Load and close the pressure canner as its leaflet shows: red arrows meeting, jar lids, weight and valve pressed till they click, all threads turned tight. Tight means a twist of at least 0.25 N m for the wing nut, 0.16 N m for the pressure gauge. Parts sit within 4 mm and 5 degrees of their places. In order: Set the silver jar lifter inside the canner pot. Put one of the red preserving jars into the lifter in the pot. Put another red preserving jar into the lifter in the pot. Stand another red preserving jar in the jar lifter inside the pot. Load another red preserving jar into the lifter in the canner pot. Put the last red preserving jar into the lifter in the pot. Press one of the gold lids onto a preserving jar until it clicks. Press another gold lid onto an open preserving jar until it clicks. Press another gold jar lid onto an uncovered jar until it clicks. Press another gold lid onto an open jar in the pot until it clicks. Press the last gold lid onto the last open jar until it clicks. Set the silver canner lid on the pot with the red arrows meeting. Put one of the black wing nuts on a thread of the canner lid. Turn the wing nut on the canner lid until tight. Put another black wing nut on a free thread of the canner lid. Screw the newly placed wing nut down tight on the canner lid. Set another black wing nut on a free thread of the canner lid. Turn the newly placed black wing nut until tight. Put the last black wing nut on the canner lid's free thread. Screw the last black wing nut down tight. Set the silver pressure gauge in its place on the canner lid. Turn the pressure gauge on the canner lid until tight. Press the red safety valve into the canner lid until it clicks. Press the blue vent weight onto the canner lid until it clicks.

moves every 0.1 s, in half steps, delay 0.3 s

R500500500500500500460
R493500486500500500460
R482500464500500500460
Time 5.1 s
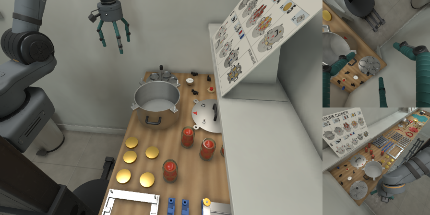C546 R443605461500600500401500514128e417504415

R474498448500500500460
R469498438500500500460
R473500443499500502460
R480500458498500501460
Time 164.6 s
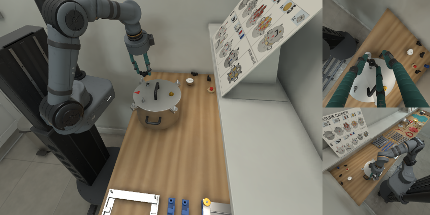C546 R473628441507597524529475593054e433541378

hold
hold
hold
hold
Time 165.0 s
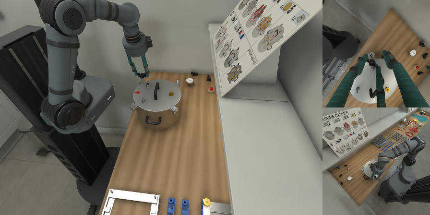C546 R472628440507597523528476593054e433541378

R495506510
R491510517
R493510516500498498500e505498508
R497510510e508496505
R500506504
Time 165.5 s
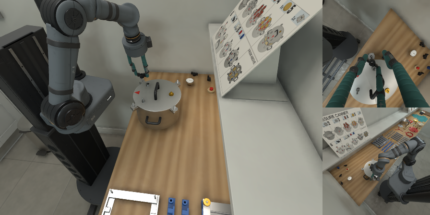C546 R471630442507597523528476593054e433541380

hold
hold
hold
hold
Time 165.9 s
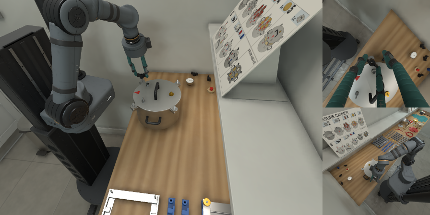C546 R471631444507597523527476593054e434541380

hold
R500502500
R500504500
R500506500
R500506500e508494503
R500506500
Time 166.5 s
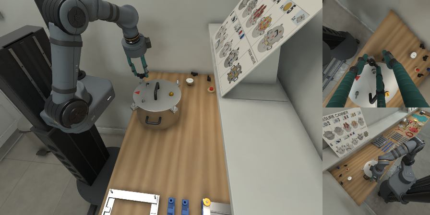C546 R471631444507597523527476593054e434541380

R502508500500502500500
R500508500
R500510500500500500500
R500510500
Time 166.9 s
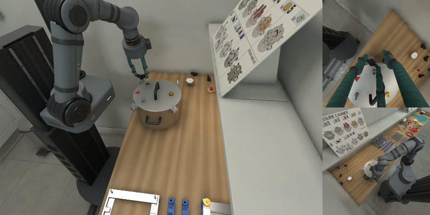C546 R471633444507597523528476593054e435540381

R500510500
R500510500
hold
R500500500
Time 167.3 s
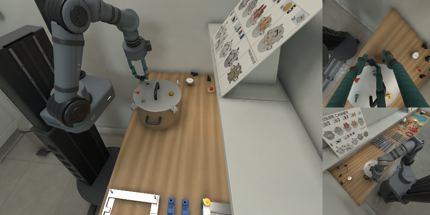C546 R471635444507597523528476593054e435541381

hold
hold
hold
hold
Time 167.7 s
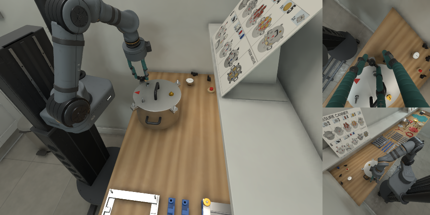C546 R471635443507597523528476593054e435541381

hold
R500498500500500500512
R500496500
hold
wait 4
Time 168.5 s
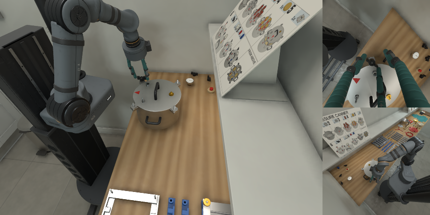C546 R471635443507597523528476593066e435541381

R500476498
R498454496498496500500
R497454492492480499500
R495468490484462499500
R497490492480450499500
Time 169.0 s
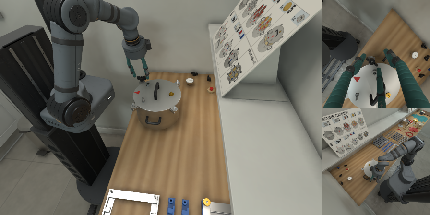C546 R470630443507597523527476593066e435539380

R499510492476444500500
R499516490478448501500
R500512494484456501500
R498510494488468501500
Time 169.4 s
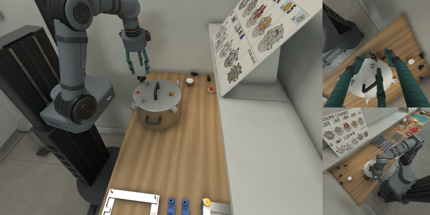C546 R470626441503599513498487599066e437539382

R500506496490480499500
R500502498494490500500
hold
hold
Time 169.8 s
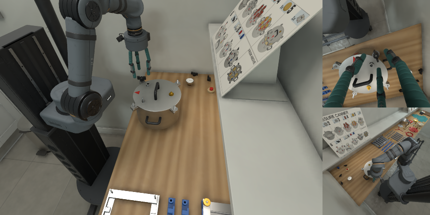C546 R470629439500600500467500595066e442540389

hold
hold
R475506482502500500490
R452510465
R452514473500500498500
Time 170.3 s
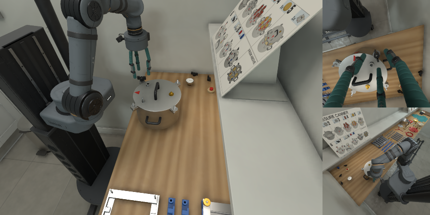C546 R469629439500600499466500594066e443540390

R468522492
R486528503
R494526504
R481516509
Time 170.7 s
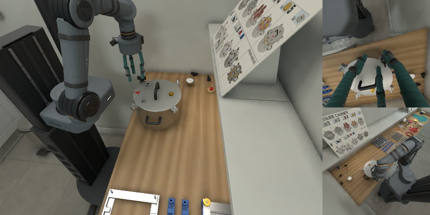C546 R462631434501600500466500594056e437539384

R469508520
R474504536
R491500545
R511500545
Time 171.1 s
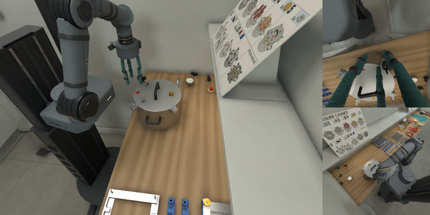C546 R458636436500600500466500594056e437539386

R530500538
R541500521
R548500501
R543500481
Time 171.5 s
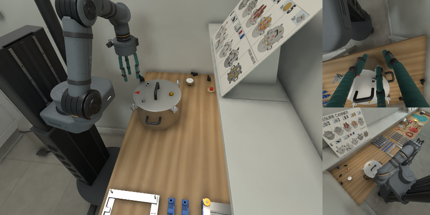C546 R456637444500600499467501594056e438541393

R530500464
R509500453
R488498443
R467500454
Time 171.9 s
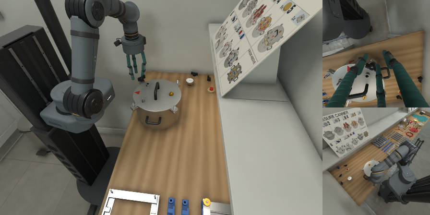C546 R465637445500600500466500594054e443542395

R458500475
R454500499
R457500517
R470500534
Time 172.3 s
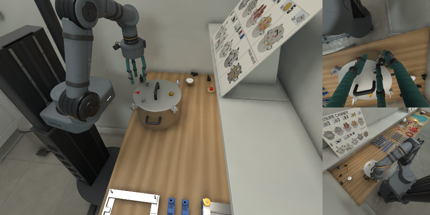C546 R464636436501600501466499594057e439540387

R487500547
R509500547
R527500540
R543500523
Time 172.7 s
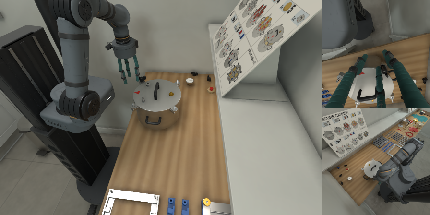C546 R455636439501600500466500594057e436539388

R548500503
R543500481
R532500464
R511500453
